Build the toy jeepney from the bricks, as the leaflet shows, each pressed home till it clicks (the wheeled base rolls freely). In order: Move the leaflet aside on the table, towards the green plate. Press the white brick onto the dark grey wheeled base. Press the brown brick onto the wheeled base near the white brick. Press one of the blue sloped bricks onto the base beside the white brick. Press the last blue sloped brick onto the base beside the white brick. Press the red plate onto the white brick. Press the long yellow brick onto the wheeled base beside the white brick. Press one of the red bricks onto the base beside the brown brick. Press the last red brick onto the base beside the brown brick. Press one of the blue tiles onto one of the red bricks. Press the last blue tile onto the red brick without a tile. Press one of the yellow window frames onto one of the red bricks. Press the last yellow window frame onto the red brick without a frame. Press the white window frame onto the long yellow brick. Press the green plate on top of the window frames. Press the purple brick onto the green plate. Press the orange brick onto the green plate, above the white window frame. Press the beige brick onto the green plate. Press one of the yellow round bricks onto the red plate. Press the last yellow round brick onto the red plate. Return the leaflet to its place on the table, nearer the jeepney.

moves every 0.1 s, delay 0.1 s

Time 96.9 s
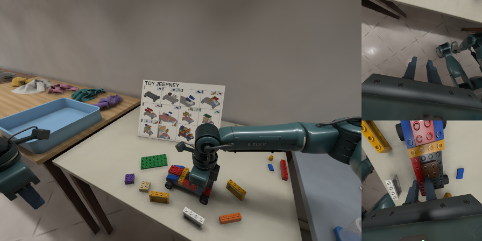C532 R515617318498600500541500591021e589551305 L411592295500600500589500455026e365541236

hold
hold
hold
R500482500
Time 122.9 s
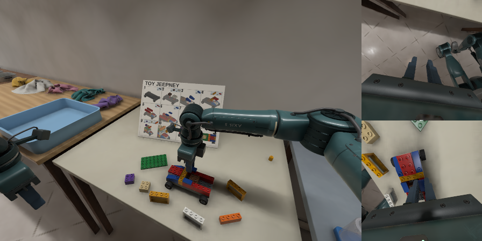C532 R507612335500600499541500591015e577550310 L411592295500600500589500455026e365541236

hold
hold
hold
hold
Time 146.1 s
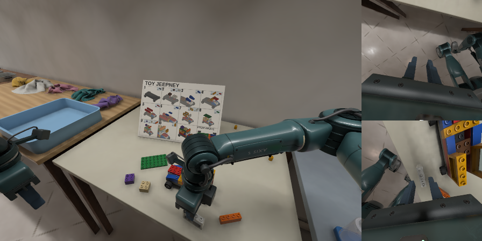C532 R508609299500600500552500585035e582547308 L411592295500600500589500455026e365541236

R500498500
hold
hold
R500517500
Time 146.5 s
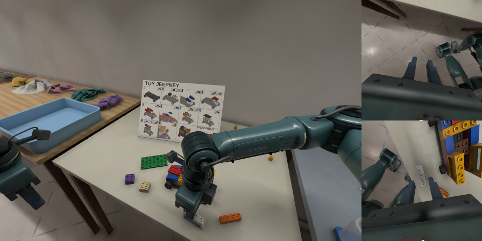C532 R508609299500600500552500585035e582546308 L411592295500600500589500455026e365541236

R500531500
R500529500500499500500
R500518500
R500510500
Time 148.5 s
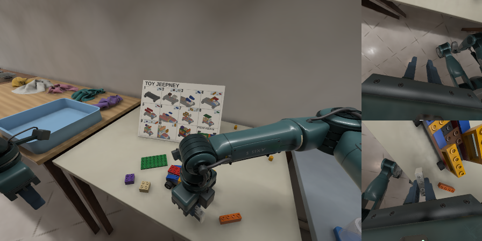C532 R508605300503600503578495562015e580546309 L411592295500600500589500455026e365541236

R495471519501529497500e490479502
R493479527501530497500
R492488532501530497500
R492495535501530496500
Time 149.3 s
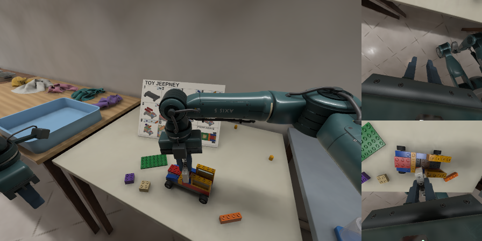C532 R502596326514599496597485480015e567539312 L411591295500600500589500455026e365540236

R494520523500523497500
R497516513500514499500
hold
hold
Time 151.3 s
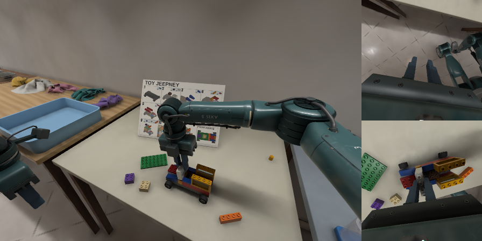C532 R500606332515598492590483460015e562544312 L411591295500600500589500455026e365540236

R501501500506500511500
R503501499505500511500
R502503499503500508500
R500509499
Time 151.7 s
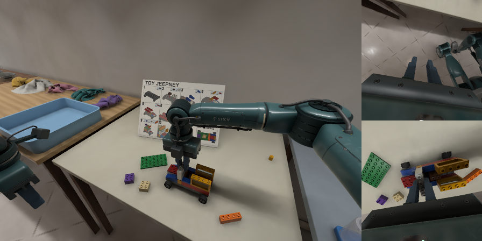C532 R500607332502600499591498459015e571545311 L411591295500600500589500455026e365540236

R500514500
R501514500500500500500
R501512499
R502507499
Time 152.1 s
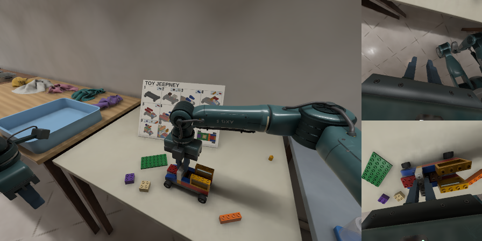C532 R500608332500600500591500459015e572546311 L411591296500600500589500455026e365541237

R502502499
R501501499
hold
hold
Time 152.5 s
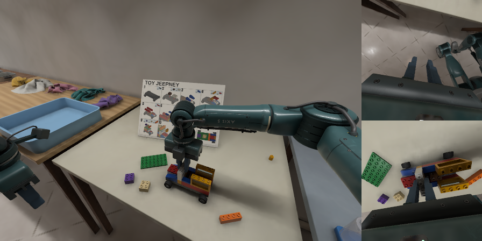C532 R501607332500600500591500459015e573546311 L411591295500600500589500455026e365540236

hold
R500501499499500500510
R500501499499500500507
hold
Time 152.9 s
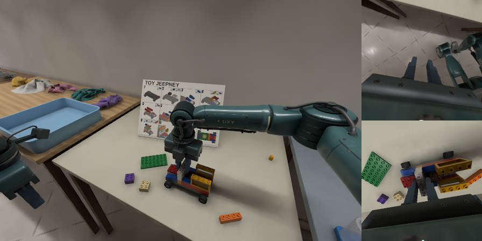C532 R500608331500600499591500459021e573546311 L411591295500600500589500455026e365540236

hold
hold
hold
R500476500 L514506514500505500540
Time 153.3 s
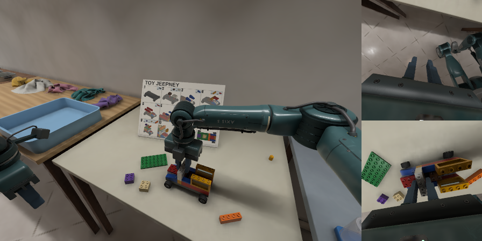C532 R501608331500600499591499459022e572546311 L411591295500600500589500455026e365540236

R503456499 L528511529500511500540
R521464494 L535513536500515500540
R540486488 L536513536500516500540e520489552
R549497485 L536513536501516500535e523491549
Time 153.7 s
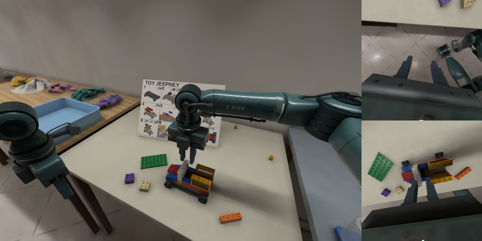C532 R509595329500600499591500459022e581540308 L424597309500600499579500439056e371536256

R550498485 L535513536501516500500e526494546
R550498485 L534514536500516499500e528500543
R550497485 L535513536500517499500e530501540
R550497484 L535513535501517500500
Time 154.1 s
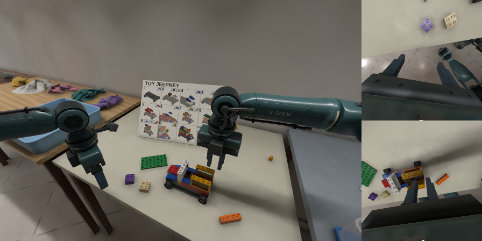C532 R530595323500600499591500459022e601540298 L438603324500600499562499422082e384536275

R550497484500500500500 L535512535501516500500
R550497485 L534512536501516499500
R550497485 L534513536501516499500
R550497485 L534513536501516500500
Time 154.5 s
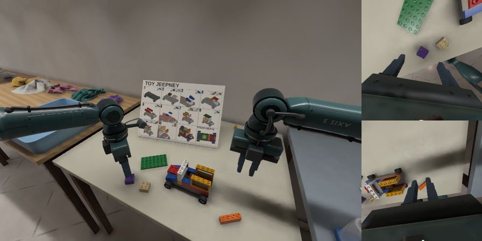C532 R552593317500600500591500459022e618542281 L453608339500600499542499409082e399539290

R550497485 L535513536501516500500e544510525
R549497485 L534513536501515500500e547509522
R546497485 L531512533501513500500
R529498491 L520507521
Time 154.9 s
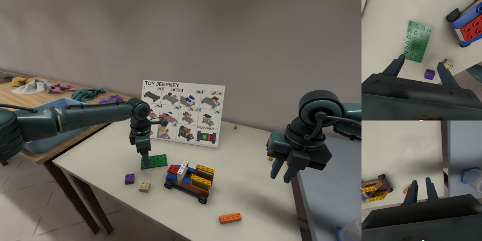C532 R572591310500600500591500459022e629544261 L467613354500600499521499402082e419543299

R510500497 L507502508501502500500
R500500500
hold
L499500500500500500500
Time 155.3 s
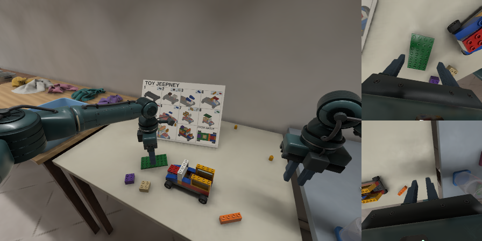C532 R575591309500600500591500459022e630544259 L469614356500600500519500402082e421544300

hold
L499508502
L499522505500499500500
L499529506
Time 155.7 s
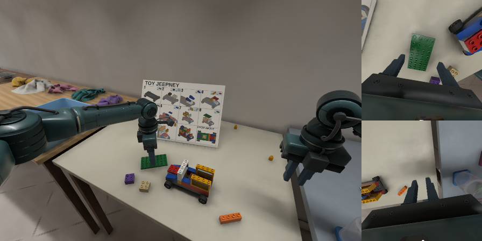C532 R575591310500600500591500459022e630544259 L468618357500600500519500402082e422547301

L499524503
L500515501
L500509500
hold
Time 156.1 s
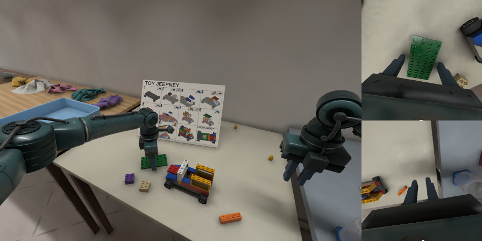C532 R575591310500600500591500459022e630544259 L468626358500600500519500402082e424551301

L500501500
hold
L500500500500499500460
L500500500500499500460
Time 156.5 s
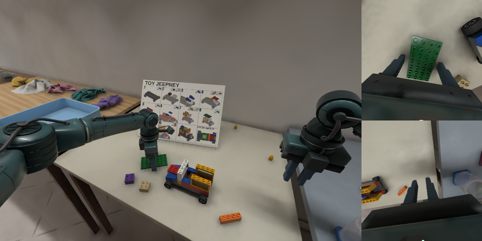C532 R575591310500600500591500459022e630544259 L468626358500600500520500402079e424552301

L500500500500500500460
L500500500500500500460
L500500500500500500460
L500500500500500500490
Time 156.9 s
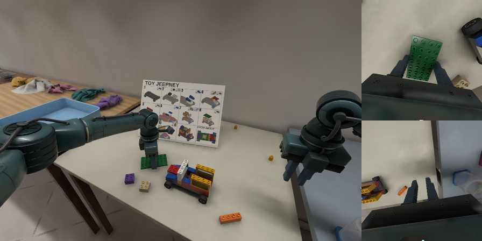C532 R575591310500600500591500459022e630544259 L468626358500600500520500402063e424552301

L500500500500500500490
L500500500500500500490
hold
hold
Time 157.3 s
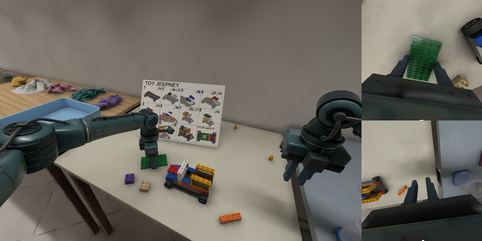C532 R575591310500600500591500459022e630544259 L468626358500600500520500402063e424552301

hold
hold
L500477499500505500500
Re500500500 L502455498500511500500e493474499
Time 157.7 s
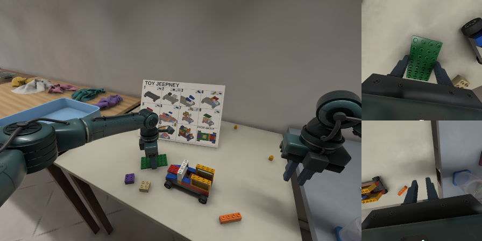C532 R575591309500600500591500459022e630544259 L468623357500600500518500402063e423550300

L509446493500514500500e495468498
L519454486500515500500
L530467478500515500500
L539479471499515500500
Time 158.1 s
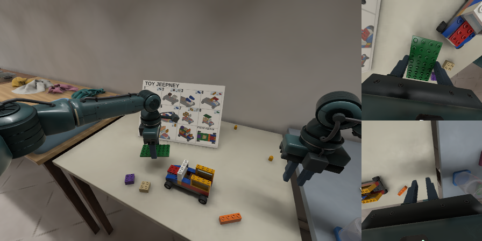C532 R575592310500600500591500459022e630545259 L476604353500600500496500400063e423540300

L544488466499515499500
L545493466500515499500e516492502
L545496466500515499500e522492503
L544498467499515500500
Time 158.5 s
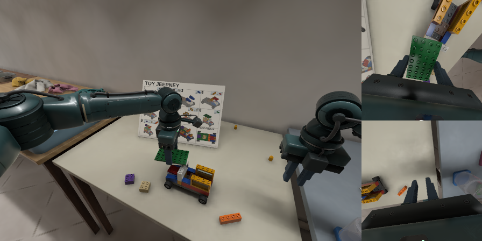C532 R575591310500600500591500459022e630545259 L495600339501600500474500403063e430536301

L544498466499514500500
L542498468500511500500
L526499480500507500500
L509499493
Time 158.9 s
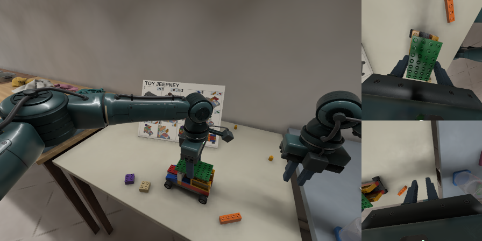C532 R575591310500600500591500459022e630545259 L511599326500600499458499409063e440536302

L500500500500500499500
L500500501
L500500502
L499501505
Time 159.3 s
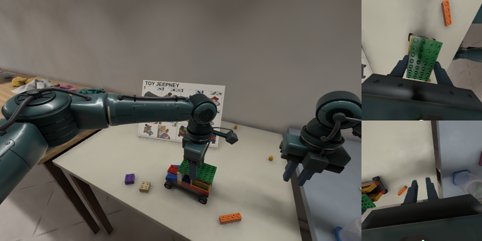C532 R575591310500600500591500459022e630545259 L511599327501600499459500409063e441536302

L498503508500499500500
L499505506
L500506502
L500505500
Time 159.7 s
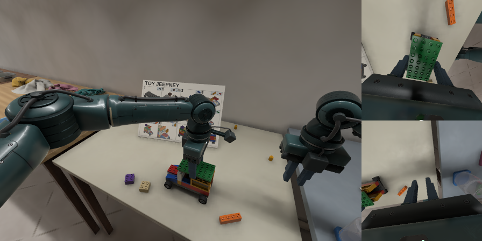C532 R575591310500600500591500459022e630545259 L511601329501600499460500409063e441537302

L500503500
hold
hold
hold
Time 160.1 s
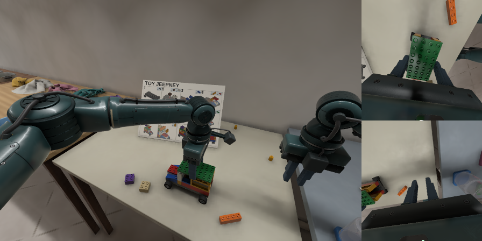C532 R575591310500600500591500459022e630545259 L511602329501600499460500409063e441538302

hold
L499501500
L499502500
L500506500
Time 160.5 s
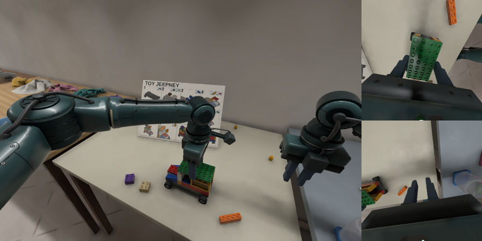C532 R575591310500600500591500459022e630545259 L511602329501600499460500409063e441538302

L500514500
L500521500e502508501
L499523500
L498522501
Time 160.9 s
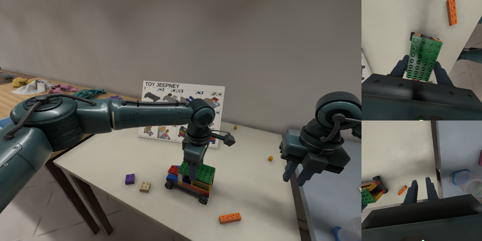C532 R575592310500600500591500459022e630545260 L511604329502600500460501409063e441539304

L498513501
L498504500
L498502500
L499502500
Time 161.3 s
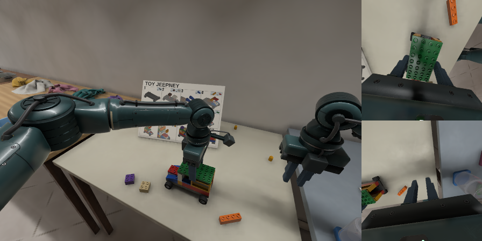C532 R575592309500600500591500459022e630545259 L511603329502600500460500409063e440538303

hold
hold
hold
L500502500500500501510
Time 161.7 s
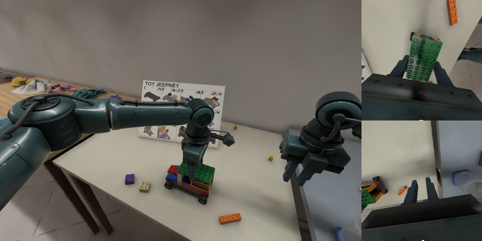C532 R575592310500600500591500459022e630545259 L511603329502600500460500409063e441539303

L500502500500500501506
L500501500
hold
hold
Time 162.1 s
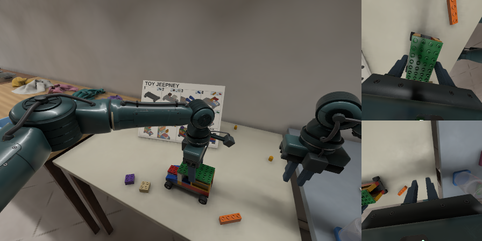C532 R575592310500600500591500459022e630545259 L511604329501600500460500409069e441539303

hold
hold
L500498500
L500489500
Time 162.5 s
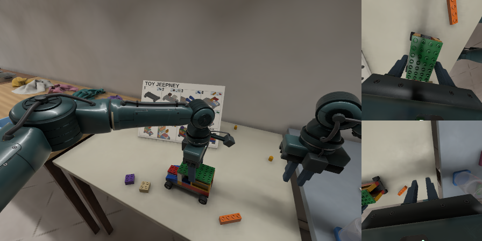C532 R575592310500600500591500459022e630545259 L511603329501600500460500409069e441538303

L500481500
hold
L501499499500500501500
L501504500
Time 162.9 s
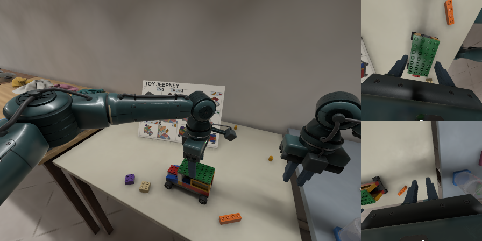C532 R575592310500600500591500459022e630545259 L511599329500600500460500409069e441536302

L501503500500500500460
L500501500500500500460
L500500500500500500460
L500500500500500500460
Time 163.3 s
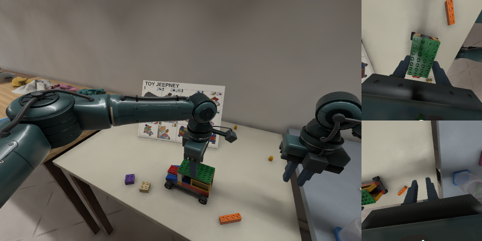C532 R575592310500600500591500459022e630545259 L511600328500600500460500409047e442537302

L500500500500500500460
L500500500500500500462
hold
hold
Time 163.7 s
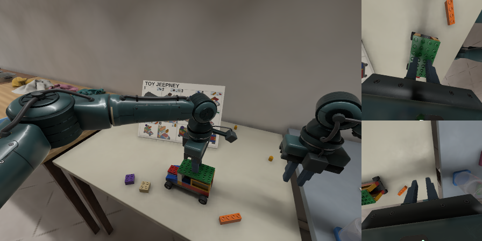C532 R575592310500600500591500459022e630545259 L511600329500600500460500409011e441537302

hold
hold
L500502500
L500504500
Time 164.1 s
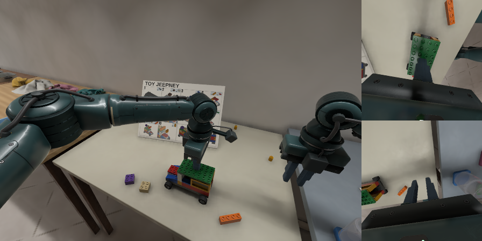C532 R575592310500600500591500459022e630545259 L511600329500600500460500409000e441537302

L500511500
L500519500e502508501
L499524500e502509501
L498525501
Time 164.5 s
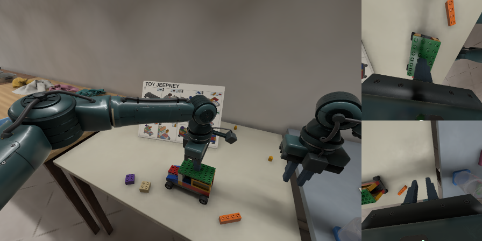C532 R575592310500600500591500459022e630545260 L512601329501600501460501409000e442537303

L498519501
L498508501
L498503500
L499502500
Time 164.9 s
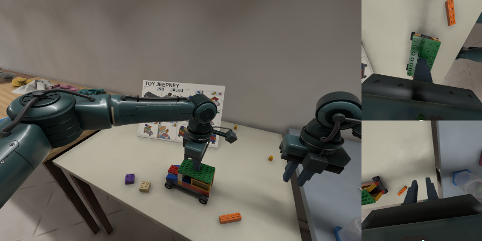C532 R575591310500600500591500459022e630545259 L511600329500600500460500409000e442536302

hold
hold
hold
hold
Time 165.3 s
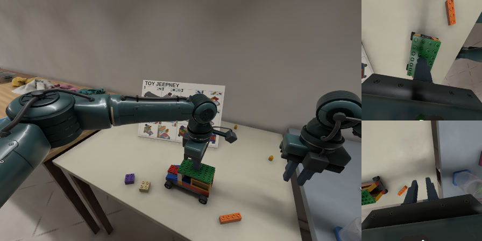C532 R575591310500600500591500459022e630545259 L511600329500600500460500409000e442536302

L499496500
L499492500
L500494500
L501502500
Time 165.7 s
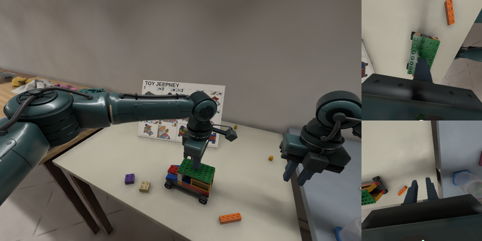C532 R575591310500600500591500459022e630545259 L511598328500600500460500409000e441536302

L501507500
L500509500
L500516500
L500523500
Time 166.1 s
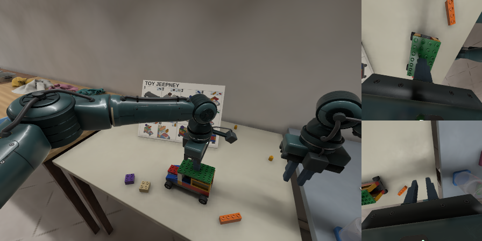C532 R575591310500600500591500459022e630545260 L511600329500600500460500409000e442537303

L499525500e501510501
L498524501e502508501
L498514501e500503500
L498504501
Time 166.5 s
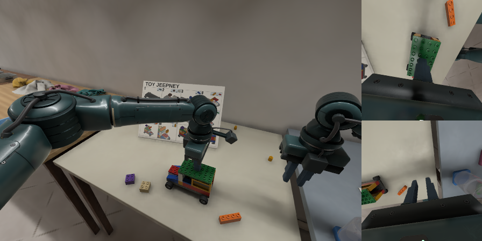C532 R575592310500600500591500459022e630545260 L512600329500600500460500409000e442537303

L498502500
L499502500
hold
hold
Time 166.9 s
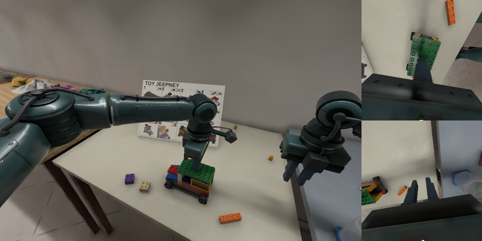C532 R575591310500600500591500459022e630545259 L511600329500600500460500409000e442536302

L499499500
L499496501500500500540
L499496501500500500540
L500498500500500500540
